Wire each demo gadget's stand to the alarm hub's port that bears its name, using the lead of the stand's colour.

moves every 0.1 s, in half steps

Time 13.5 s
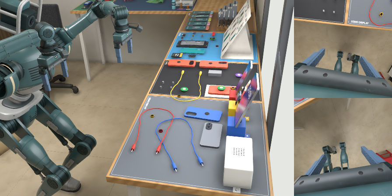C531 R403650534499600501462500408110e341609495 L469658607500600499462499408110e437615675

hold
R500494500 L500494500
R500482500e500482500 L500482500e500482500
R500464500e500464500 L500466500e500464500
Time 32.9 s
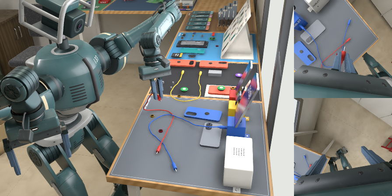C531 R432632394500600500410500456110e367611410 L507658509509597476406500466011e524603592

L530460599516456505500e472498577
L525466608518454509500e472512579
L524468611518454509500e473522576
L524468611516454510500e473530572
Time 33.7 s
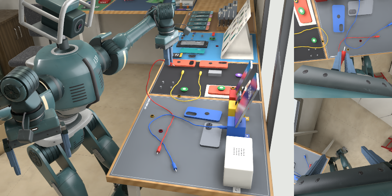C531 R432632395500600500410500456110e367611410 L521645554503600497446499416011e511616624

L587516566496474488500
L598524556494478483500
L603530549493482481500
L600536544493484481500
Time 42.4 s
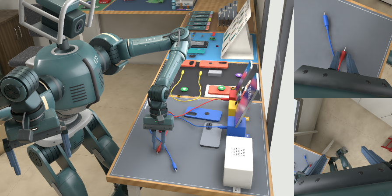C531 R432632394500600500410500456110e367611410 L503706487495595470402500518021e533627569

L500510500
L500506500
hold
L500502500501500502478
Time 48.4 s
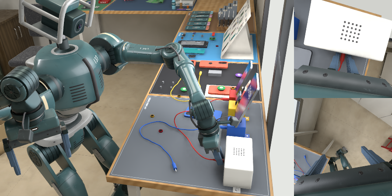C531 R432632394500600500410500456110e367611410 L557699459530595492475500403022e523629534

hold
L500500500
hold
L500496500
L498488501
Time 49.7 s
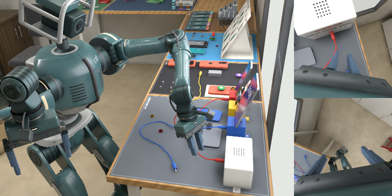C531 R432632394500600500410500456110e367611410 L535689461521595476424500435027e527620547

L431502506501556502500e505494520
L434508506501554502500
L438516506501550502500
L447524506501544502500
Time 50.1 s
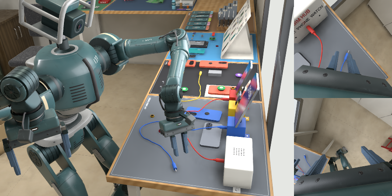C531 R432632394500600500410500456110e367611410 L521692462509595471405500470027e528621550

L460524505500534500500
L475520504500520500500
L487514502500510500500
L494508501
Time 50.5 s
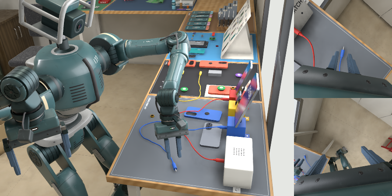C531 R432632394500600500410500456110e367611410 L516695463506595470401500483027e529624550

L497504499501502502500
hold
L500500500500500500500
hold
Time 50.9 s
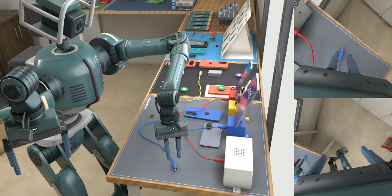C531 R432632394500600500410500456110e367611410 L516696463505595470401500484027e529624550

hold
hold
L500514500
L500528500
L501540502500498500500
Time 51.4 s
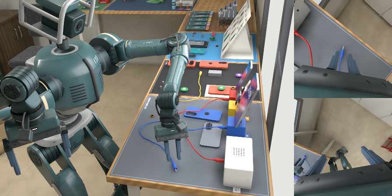C531 R432632394500600500410500456110e367611410 L516699463505595470401500484027e529626550

L503544501
L500536500
L500520500
L500510500
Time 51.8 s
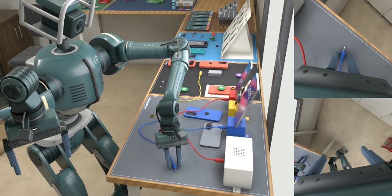C531 R432632394500600500410500456110e367611410 L516707463505595470401500483027e529630549

L502506499
hold
L500502500500500500473
hold
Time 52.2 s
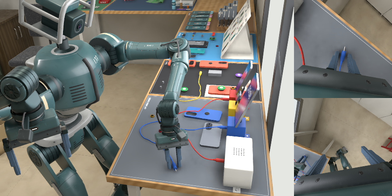C531 R432632395500600500410500456110e367611410 L516707463505595470401500483025e529630549

hold
hold
hold
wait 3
L500494500
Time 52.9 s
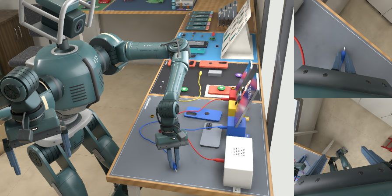C531 R432632394500600500410500456110e367611410 L516707463505595470401500483011e529630549

L503482501500496500500
L508466503500488500500
L514454506500478500500e498464510
L526448512500464500500
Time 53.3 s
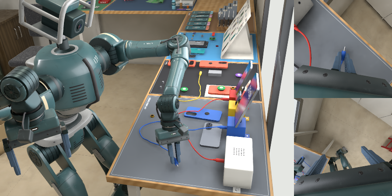C531 R432632394500600500410500456110e367611410 L517702463507595470403500477011e529625550

L535450516500452500500
L545460518500446500500
L552470519502444499500
L556482521502442499500
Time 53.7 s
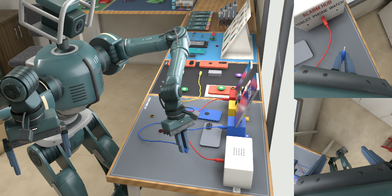C531 R432632394500600500410500456110e367611410 L527691467519595476421500439011e529619553

L558492522500444500500
L564502519500444500500
L567512513500446500500
L565524505500454500500
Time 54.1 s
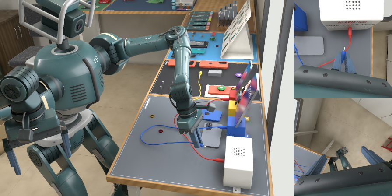C531 R432632395500600500410500456110e367611410 L541691472527595486454500411011e529619552

L561534501499462498500
L547536499499474498500
L530530498500486500500
L516518496
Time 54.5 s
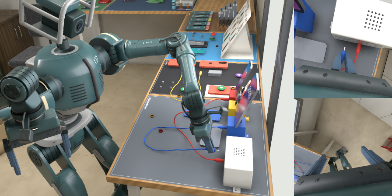C531 R432632394500600500410500456110e367611410 L552698472529595492474500403011e528624548

L505510497
L502504499
hold
hold
hold
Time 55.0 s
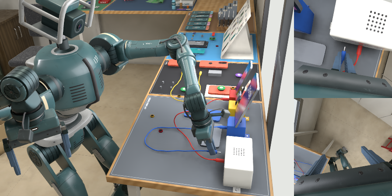C531 R432632394500600500410500456110e367611410 L552700472529595492474500403011e528626548

hold
L505498506
L509496513
L510496511
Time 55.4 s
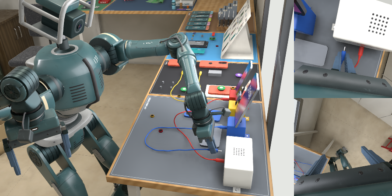C531 R432632394500600500410500456110e367611410 L554699474529595492474500403011e529625549

L511498504
L513500498
L513500498
L510500497
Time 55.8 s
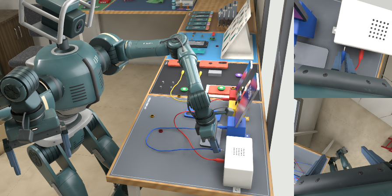C531 R432632394500600500410500456110e367611410 L556699474529595492474500403011e529626549

L512500496
L517500494
L523498493
L525498492
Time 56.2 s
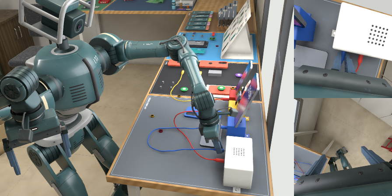C531 R432632395500600500410500456110e367611410 L559700473528596493474500403011e529627548

L527498491498500496500
L526498494
hold
L512498496
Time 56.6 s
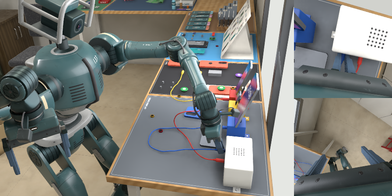C531 R431632395500600500410500456110e367611410 L560700472528596493474501403011e528628547

L505498497e499488503
L502498499
L500498500
hold
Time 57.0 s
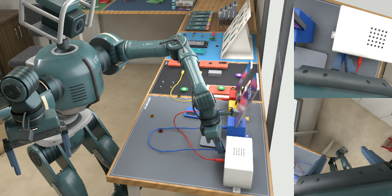C531 R432632394500600500410500456110e367611410 L560700472529595492474500403011e529626547

hold
hold
L499496498500500500516
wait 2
L499502503
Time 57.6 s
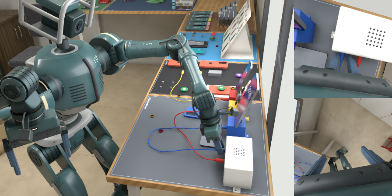C531 R432632394500600500410500456110e367611410 L560699472529595492474500403028e528626547

hold
hold
L500494500
L497482499
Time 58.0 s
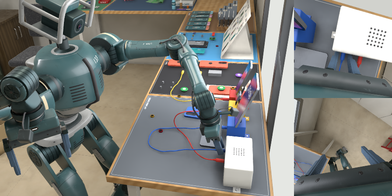C531 R432632394500600500410500456110e367611410 L560699472529595492474500403027e528626548

L495472489
L488468472
L485478456
L484496445
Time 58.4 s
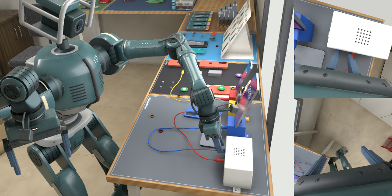C531 R432632394500600500410500456110e367611410 L558693467529595492474500403027e526624543

L486516451
L493528468
L499530485499500498500
L502524495
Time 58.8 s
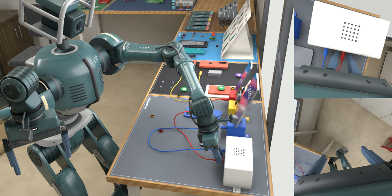C531 R432632394500600500410500456110e367611410 L556698459529595492474500403027e523628535

L502516499
hold
hold
L500498500500500500472
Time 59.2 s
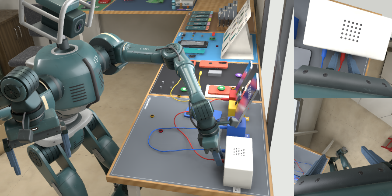C531 R432632394500600500410500456110e367611410 L556700459530595492474500403027e523630535

hold
hold
hold
hold
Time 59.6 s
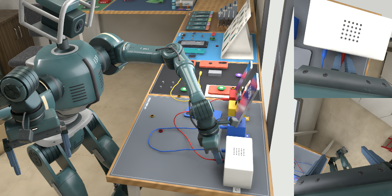C531 R432632394500600500410500456110e367611410 L556700459530595492474500403012e523630535

hold
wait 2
L507500496
L513500495
L521500494
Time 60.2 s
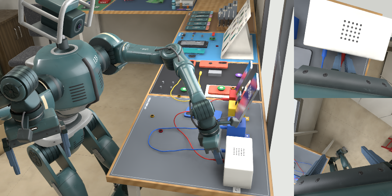C531 R431632395500600500410500456110e367611410 L556700459528596493474501403012e522630534

L529500490
L527502491
hold
L518502495
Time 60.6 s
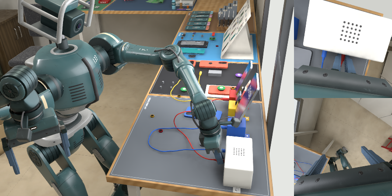C531 R431632395500600500410500456110e367611410 L557700459528596494474501403012e522631533

L510502497
L504500498
L502500499
L499500498
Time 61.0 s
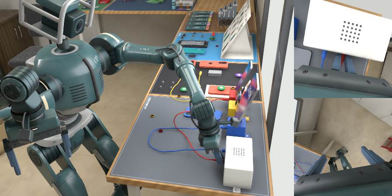C531 R432632394500600500410500456110e367611410 L557700459529595492474500403012e523630534

hold
hold
L499500498500500500515
hold
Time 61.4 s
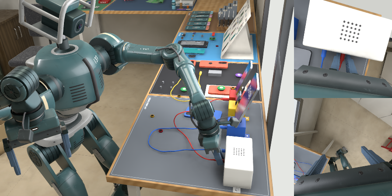C531 R432632394500600500410500456110e367611410 L557700459530595492474500403022e523630534

hold
hold
L502496504
L498488505
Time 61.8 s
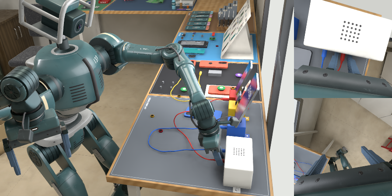C531 R432632394500600500410500456110e367611410 L557699459530595492474500403027e523630534

L493476517500498500500
L487466536500494500500
L484460562500488500500
L481458588500484500500
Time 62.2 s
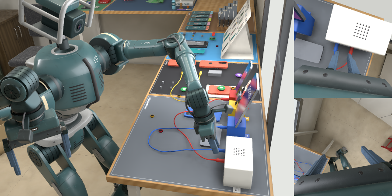C531 R432632394500600500410500456110e367611410 L553691469531595494480500402027e526623543

L483464605500480500500
L490476615501476502500e515458597
L499486619501472502500e511470597
L508494619501470502500
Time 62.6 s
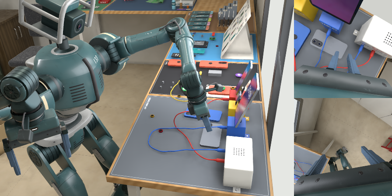C531 R432632394500600500410500456110e367611410 L552686494531595499499500400027e530614565

L514498621501470502500
L516500622501470502500
L516500622502470499500
L516502622502470499500
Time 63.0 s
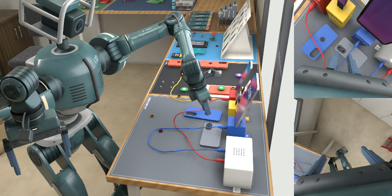C531 R432632394500600500410500456110e367611410 L555686522531595507522500402027e529615588

L516500620500470500500e477512597
L516500617501470502500e473530598
L517500619501470502500
L516502622502470499500
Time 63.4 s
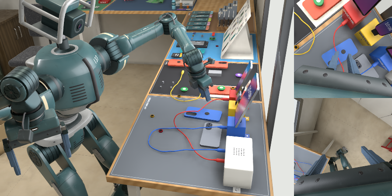C531 R432632394500600500410500456110e367611410 L559686549528595513544500410027e523621610

L516500620502470499500
L516502620500468500500
L515502618500468500500
L513504619502468499500
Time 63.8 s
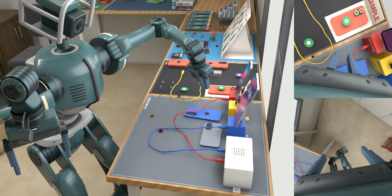C531 R432632394500600500410500456110e367611410 L561687572524595518562499421027e511631628

L513506619502468499500
L511506620503468501500
L511506620503468501500
L511508620500468500500e452542529
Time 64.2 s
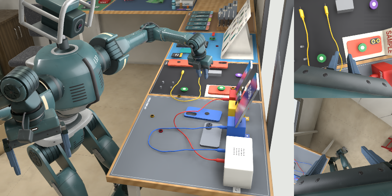C531 R432632394500600500410500456110e367611410 L563688599518595524579500439027e499640638

L511508620500468500500e456538524
L512508617502468499500e464528518
L512512613502470499500e474522511
L512516604502474499500e481516507
